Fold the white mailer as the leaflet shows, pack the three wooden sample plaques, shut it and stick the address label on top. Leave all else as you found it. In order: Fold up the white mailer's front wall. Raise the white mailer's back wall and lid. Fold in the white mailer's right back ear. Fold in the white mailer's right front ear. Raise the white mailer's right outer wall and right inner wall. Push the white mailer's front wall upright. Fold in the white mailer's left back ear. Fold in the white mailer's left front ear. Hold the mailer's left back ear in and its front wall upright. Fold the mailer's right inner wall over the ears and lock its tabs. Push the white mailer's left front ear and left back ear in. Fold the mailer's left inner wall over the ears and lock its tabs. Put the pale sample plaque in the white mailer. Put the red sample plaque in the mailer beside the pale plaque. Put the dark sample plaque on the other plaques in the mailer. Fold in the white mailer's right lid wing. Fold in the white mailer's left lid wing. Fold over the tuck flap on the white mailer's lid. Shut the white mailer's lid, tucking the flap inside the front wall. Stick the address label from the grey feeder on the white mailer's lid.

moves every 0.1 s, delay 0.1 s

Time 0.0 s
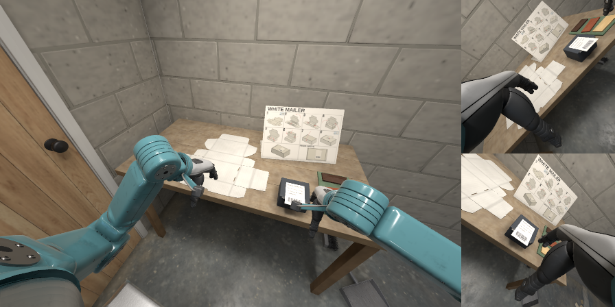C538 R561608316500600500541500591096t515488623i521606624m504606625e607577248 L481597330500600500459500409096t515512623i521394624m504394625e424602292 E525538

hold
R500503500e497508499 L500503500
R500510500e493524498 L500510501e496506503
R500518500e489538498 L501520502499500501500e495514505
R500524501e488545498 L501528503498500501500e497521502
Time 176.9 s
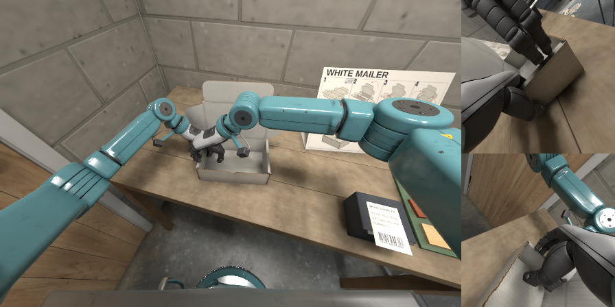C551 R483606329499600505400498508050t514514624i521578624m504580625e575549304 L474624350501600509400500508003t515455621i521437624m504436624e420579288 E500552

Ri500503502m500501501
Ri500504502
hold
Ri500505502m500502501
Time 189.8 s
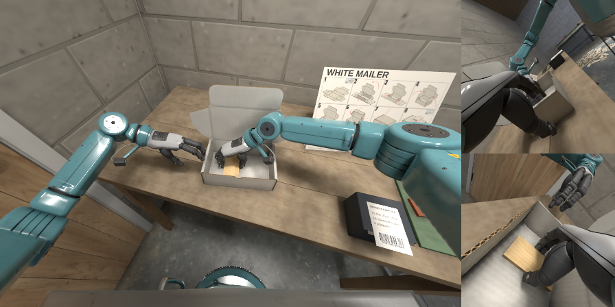C551 R502624336497600500401497511051t515513624i521578625m504579625e585558299 L468606328547588499412547502072t515497625i521410626m504410626e401587267 E500552

hold
R500500500
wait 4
R500501500
R500502500t501516498i500491499m500496500
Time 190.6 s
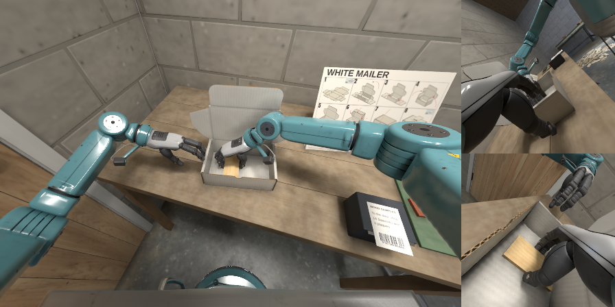C551 R502624336497600500401497511051t515513624i521578625m504579625e585558299 L468606328547588499412547502072t515497625i521410626m504410626e401587267 E500552

Rt500507500i500496500m500498500
Rt500499500i500501500m500500499
Rt500499500i500501500m500501500
R501502500t500498500i500501500m500502500
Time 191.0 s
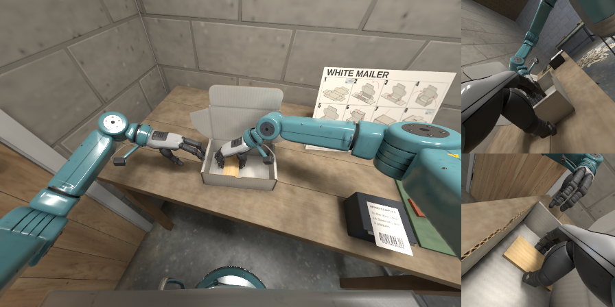C551 R501624336497600500401497511053t514512625i521580626m504580625e585558299 L468606329547588499412547502072t515497625i521410626m504410626e401587267 E500552

Rt500498500i500501500m500502500
Rt500497500i500501500
Rt500494500i500504500m500503500
Rt500493500m500502500
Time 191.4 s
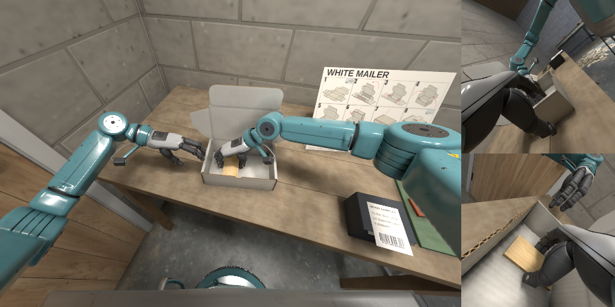C551 R501624336497600500401497511055t515512624i521582626m504583625e585558299 L468606328547588499412547502072t515497625i521410626m504410626e401587267 E500552

Rt500493500i500502500
R501500500t500494500i500501500m500501500
R502483500
R503460500t501497500i500502500m500502500
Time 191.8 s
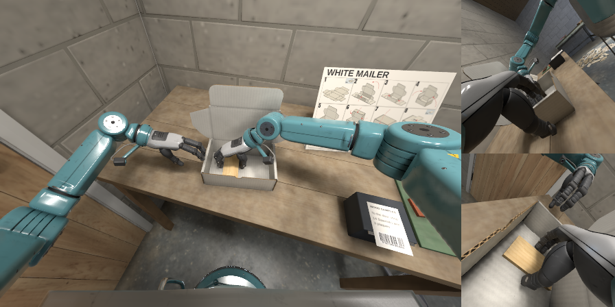C551 R502624336497600500401497511063t514506625i521585626m504585625e585558299 L468606328547588499412547502072t515497625i521410626m504410626e401587267 E500552

R505446500t501502500i500501500
R508445498t501500500e515470500
R517455496499503500500t500505500i500497500m500499500e521473495
R527467493499507500500t500501500i500501500m500500501e530478488
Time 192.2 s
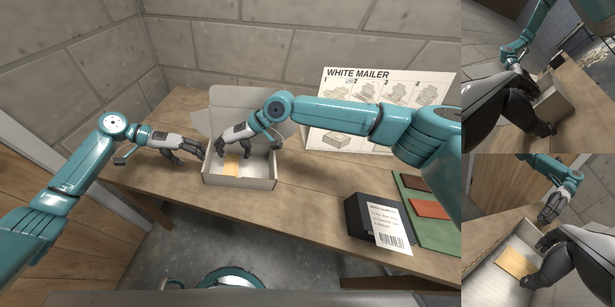C551 R504605335497600501401497511066t515505624i521586626m504586625e590548299 L468606328547588499412547502072t515497625i521410626m504410626e401587267 E500552

R539481490499511500500t500502500e539485480
R549492488500514500500m500501500e545491472
R554498486500516500500e547494465
R555500485500517500500e545495460
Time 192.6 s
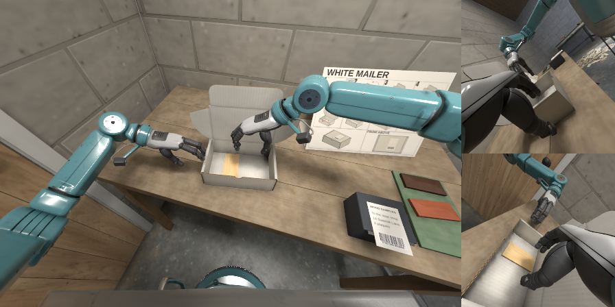C551 R522595331497600501404497528065t515507625i521587626m504587626e611540287 L468606328547588499412547502072t515497625i521410626m504410626e401587267 E500552

R555500485499517500500e541496457
R555500486499516500500e537497454
R555500485499516500500e532497452
R555500485500516500500t500499500
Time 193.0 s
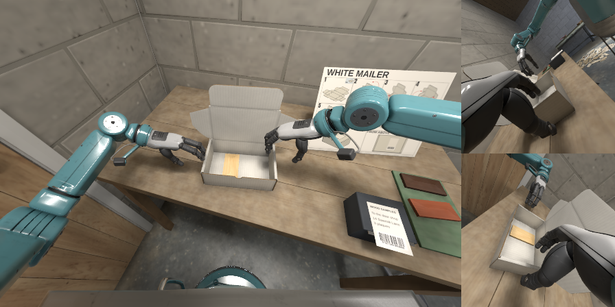C551 R545595325497600502414496551065t515507624i521587626m504587625e627539268 L468606328547588499412547502072t515497625i521410626m504410626e401587267 E500552

R555500485500516499500
R555500486499517499500
R555500486499517500500
R556500486500516500500
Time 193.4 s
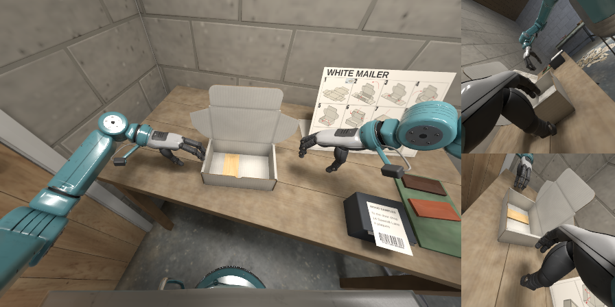C551 R566595320497600502427496568065t515507625i521587626m504587625e635538251 L468606329547588499412547502072t515497625i521410626m504410626e401587267 E500552

R555500485500516499500
R555500485500517499500i500501500m500501500
R555500485499517500500
R556500486499516500500e498500460
